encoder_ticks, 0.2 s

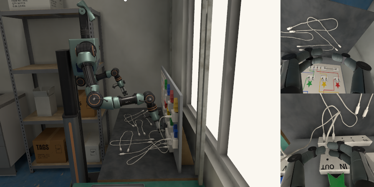R joints 5 29 91 27 -78 -83, 507 -411 158, 29 -3 -96, 12 99 0, 4, tips 0 -12 131, 12 7 130, -12 11 132. L joints -30 13 138 8 -85 -80, 333 261 220, 38 0 -93, 0 100 0, 21, tips 0 20 129, 12 -19 131, -12 -19 131. Torso joints 889. Base. Camera 254 -1572 740, 11 96 -27, 99 -12 -3
2099,2374,3081,2353,1155,1107,4,0,-12,131,12,7,130,-12,11,132,1702,2199,3622,2139,1080,1137,21,0,20,129,12,-19,131,-12,-19,131,889,0,0,2048

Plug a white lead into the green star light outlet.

2132,2362,3047,2344,1152,1090,0,0,4,119,12,-4,123,-12,-5,123,1702,2198,3622,2138,1080,1136,21,0,20,129,12,-19,131,-12,-19,131,889,0,0,2048
